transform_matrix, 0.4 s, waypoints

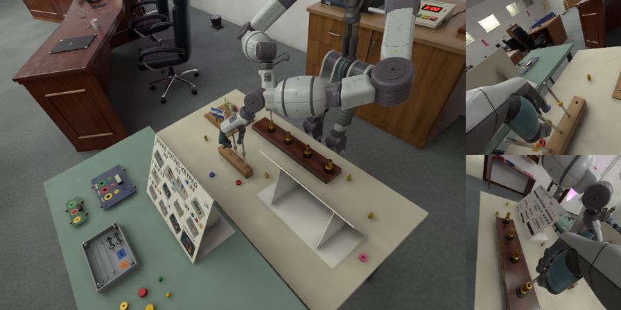R 480 -10 194, 3 2 -100, 69 72 4, 3, tips 21 45 153, 34 66 154, 9 71 155. L 752 52 176, 0 -1 -100, -87 49 0, 24, tips 22 -37 153, 34 -82 154, 9 -80 154. Base. Camera 1160 815 1017, -31 -61 -73, -80 58 -14
right matrix: -0.721 0.692 0.027 0.480 0.693 0.721 0.024 -0.010 -0.003 0.036 -0.999 0.194; gripper: 0.003; thumb: 0.021 0.045 0.153; index: 0.034 0.066 0.154; middle: 0.009 0.071 0.155
left matrix: -0.486 -0.874 -0.001 0.752 -0.874 0.486 -0.009 0.052 0.008 -0.003 -1.000 0.176; gripper: 0.024; thumb: 0.022 -0.037 0.153; index: 0.034 -0.082 0.154; middle: 0.009 -0.080 0.154
base: 0.000 0.000 0.000

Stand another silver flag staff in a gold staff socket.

right matrix: -0.722 0.691 0.024 0.479 0.692 0.722 0.025 -0.009 0.000 0.034 -0.999 0.192; gripper: 0.000; thumb: 0.022 0.055 0.150; index: 0.033 0.063 0.153; middle: 0.008 0.064 0.151
left matrix: -0.486 -0.874 0.003 0.752 -0.874 0.486 -0.010 0.053 0.007 -0.007 -1.000 0.149; gripper: 0.022; thumb: 0.021 -0.036 0.153; index: 0.033 -0.079 0.154; middle: 0.010 -0.080 0.154
